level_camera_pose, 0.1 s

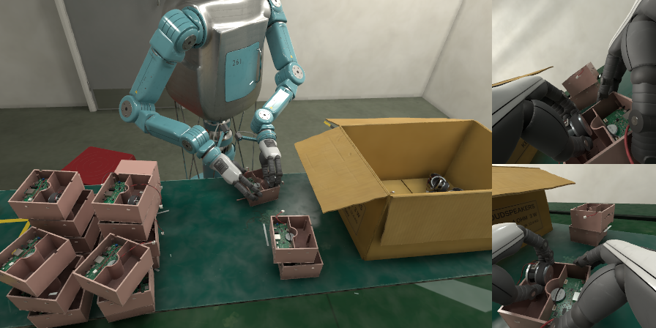R 38 624 699, 69 70 20, 31 -3 -95, 96, tips 16 -11 123, 23 105 124, 4 102 126. L 96 618 701, 4 83 -55, -30 54 79, 30, tips 16 -24 124, 20 -69 126, 4 -67 125. Camera 671, 2 62 79, 100 -3 0
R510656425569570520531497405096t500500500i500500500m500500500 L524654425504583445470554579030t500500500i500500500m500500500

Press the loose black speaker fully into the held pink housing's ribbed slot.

R510657425569570520531497405085t500527504i498483503m501492500 L525656425505583445470554579015t503466487i500527490m500508497
